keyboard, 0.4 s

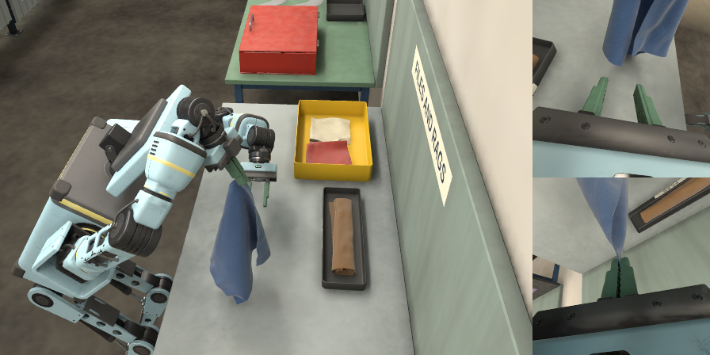R -82 852 981, 47 87 -14, 41 -8 91, 2. L -57 1103 1161, -7 56 -83, -100 0 9, 40. Base. Camera 1276, -2 65 76, 100 3 0

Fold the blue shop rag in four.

R> f10 x2
